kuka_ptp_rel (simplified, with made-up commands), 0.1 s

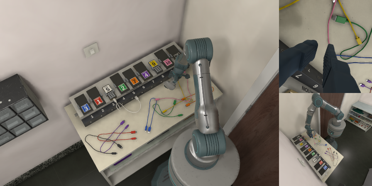R joints 26 52 106 23 29 -84, 502 -178 913, 0 21 -98, -60 78 17, 16. Torso joints 346. Base. Camera -120 429 2403, 42 -24 -88, -55 -84 -3

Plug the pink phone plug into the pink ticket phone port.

PTP_REL {A1 -0.10, A2 -0.14, A3 0.30, A4 0.15, A5 -0.16, A6 -0.08}
